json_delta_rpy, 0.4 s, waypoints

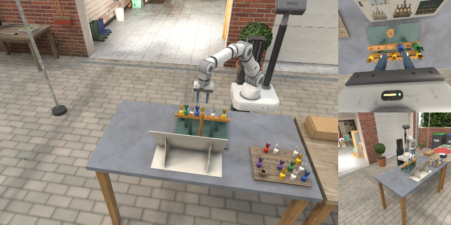R 550 -405 312, 2 0 -100, -6 -100 0, 42. Base. Camera 1704 -461 1126, -78 -10 -62, -12 99 -1

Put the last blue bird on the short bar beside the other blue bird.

{"arm": {"position": {"x": 64.6, "y": 134.1, "z": -6.4}, "rotation": {"roll": -0.4, "pitch": -4.2, "yaw": 0.0}}}
